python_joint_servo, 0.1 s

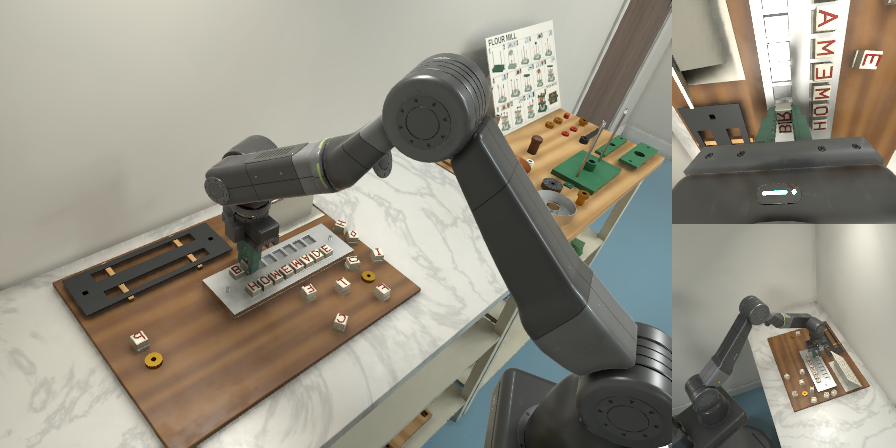R joints 7 58 63 0 59 -71, 671 -140 872, 0 0 -100, -90 45 0, 21. Torso joints 478. Base. Camera 353 530 1588, 18 -76 -63, -93 -34 14
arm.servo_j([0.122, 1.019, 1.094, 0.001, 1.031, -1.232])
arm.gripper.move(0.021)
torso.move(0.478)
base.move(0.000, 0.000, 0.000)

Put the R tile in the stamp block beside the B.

arm.servo_j([0.122, 1.030, 1.097, 0.000, 1.018, -1.231])
arm.gripper.move(0.000)
